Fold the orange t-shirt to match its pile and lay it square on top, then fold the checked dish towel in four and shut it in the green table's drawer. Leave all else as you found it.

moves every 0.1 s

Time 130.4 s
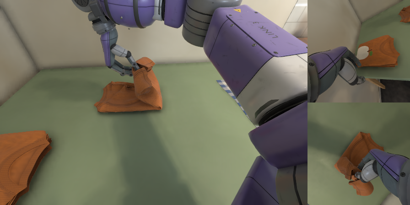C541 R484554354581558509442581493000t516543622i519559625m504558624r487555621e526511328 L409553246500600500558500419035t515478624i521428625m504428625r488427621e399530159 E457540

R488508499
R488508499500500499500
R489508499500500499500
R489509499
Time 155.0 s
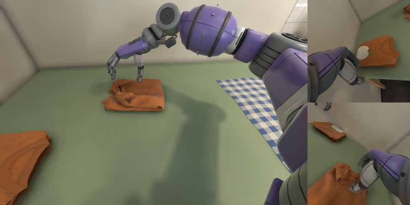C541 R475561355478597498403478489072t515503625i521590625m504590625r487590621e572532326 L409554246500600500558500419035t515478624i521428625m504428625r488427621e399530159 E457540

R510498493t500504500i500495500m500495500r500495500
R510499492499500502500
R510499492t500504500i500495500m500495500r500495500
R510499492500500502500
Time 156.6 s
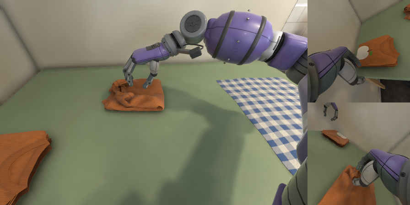C541 R487561344468595497406468490029t515524625i521568625m504567625r487568622e588531317 L409554246500600500558500419035t515478624i521428625m504428625r488427621e399530159 E457540

R503504496500500501500t500506499r500495500
R502505497500500501500t501516496i500491498m500495499
R501505497500500501500t500504500i500495500m500495500r500496500
R501506498t500501501
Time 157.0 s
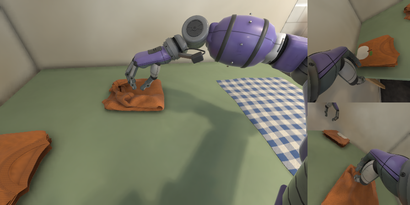C541 R487563343467594497406467490013t515533623i521561625m504562625r487563622e590531315 L409554246500600500558500419035t515478624i521428625m504428625r488427621e399530159 E457540

R501505498t500501500i500499500m500499500r500497500
R501504498500500501500t501515495i500491497m500495498
R500503499t500501500i500499500m500499500
Rt500505499i500497500m500498500
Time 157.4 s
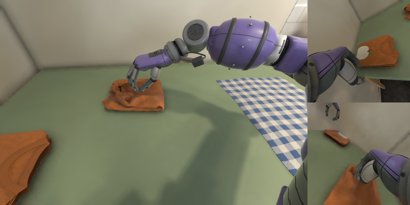C541 R488564343466594497407466490004t515539622i521557624m504560625r487561622e591531315 L409554246500600500558500419035t515478624i521428625m504428625r488427621e399530159 E457540

Rt499492503i500504502m500501501
Ri500503501
hold
hold
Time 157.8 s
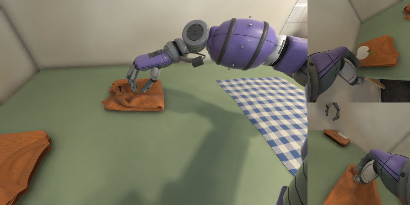C541 R488565343466594497407466490012t515533624i521560626m504560625r487561622e591531315 L409554246500600500558500419035t515478624i521428625m504428625r488427621e399530159 E457540

R501502500
R503505500t500501500
R505508500
R505510501i500499500r500499500
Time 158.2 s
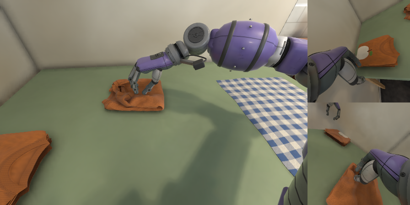C541 R489566343466594497407466490011t515534624i521560626m504560625r487561622e592531314 L409554246500600500558500419035t515478624i521428625m504428625r488427621e399530159 E457540

R506511501
R506511502
R505509501
R503506501
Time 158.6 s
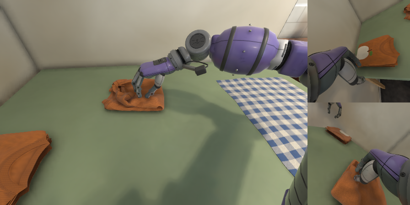C541 R491571343466594497407466490011t515534624i521560626m504560625r487560621e593531313 L409554246500600500558500419035t515478624i521428625m504428625r488427621e399530159 E457540

R502503500
hold
hold
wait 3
R500503500
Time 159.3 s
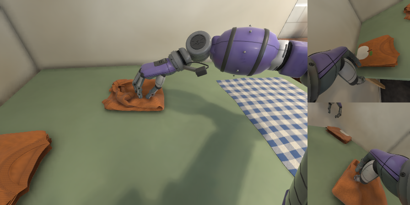C541 R491571343466594497407466490010t515534624i521560626m504560625r487560621e593531313 L409554246500600500558500419035t515478624i521428625m504428625r488427621e399530159 E457540

R499507500
R499511500
R499513500
R499511500
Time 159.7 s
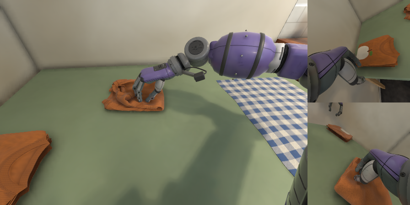C541 R491576343466594497407466490010t515534624i521560626m504560625r487560621e593532313 L409554246500600500558500419035t515478624i521428625m504428625r488427621e399530159 E457540

R499506500
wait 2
Rt501499500
R500502500
hold
R500502500499500500500t500498501
hold
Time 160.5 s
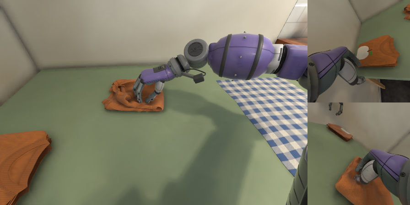C541 R491577343466594497407466490010t515535624i521559626m504560625r487560621e593532313 L409554246500600500558500419035t515478624i521428625m504428625r488427621e399530159 E457540

R499502499
hold
hold
Rt501497500
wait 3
Rt501496501i500502500m500501500r500502500
R499502500t501495501i500503499
R498501500500499501500t501493501i500505499m500503500r500503500
